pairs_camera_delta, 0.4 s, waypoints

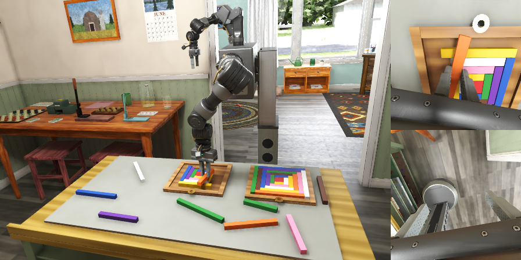R -1 -472 2033, 8 93 35, 26 -36 90, 110. L 46 199 1267, 8 94 34, -87 -11 49, 18. Base. Camera 711, -8 -93 -35

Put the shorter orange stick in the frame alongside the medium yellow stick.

R: position x=+0 y=+0 z=+0 | L: position x=+29 y=-14 z=+37 rotation rx=-0.7 ry=-11.9 rz=-4.4 grip=-10 | base forward=+0 left=+0 turn_left=+0.0
